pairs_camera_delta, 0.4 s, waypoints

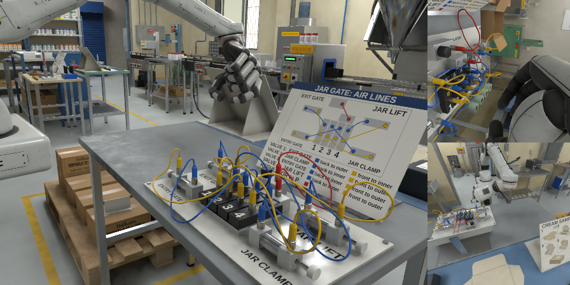R 28 -111 892, -53 74 -43, 77 21 -60, 11, tips 25 44 155, 25 90 157, 9 61 105, -14 57 94, -30 56 85. Base. Camera 390, 2 -96 -29

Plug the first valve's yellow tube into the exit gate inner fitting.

position x=-1 y=-1 z=+1 rotation rx=-0.2 ry=+0.9 rz=+0.9 grip=+1 thumb thumb_x=-1 thumb_y=+0 thumb_z=+0 index index_x=-1 index_y=+0 index_z=+0 middle middle_x=+0 middle_y=+0 middle_z=+0 ring ring_x=+0 ring_y=+0 ring_z=+0 little little_x=+0 little_y=+0 little_z=+0 | base forward=+0 left=+0 turn_left=+0.0
